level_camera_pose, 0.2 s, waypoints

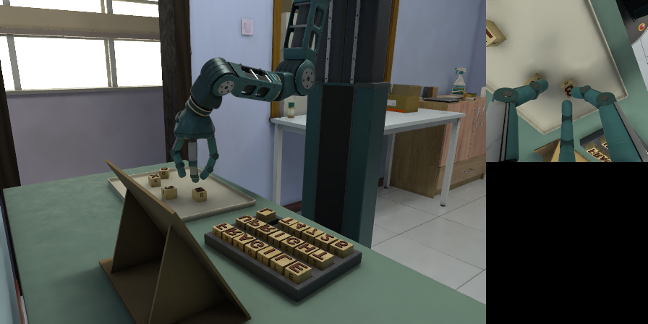R -112 264 841, 1 100 -2, 86 -1 -51, 34, tips 0 -43 153, 14 8 153, -14 8 153. Base. Camera 332, 0 27 96, 100 -1 0
R472566460501600498586499449034t500500500i500500500m500500500 B500500500

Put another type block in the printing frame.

R463566472500600500567500425034
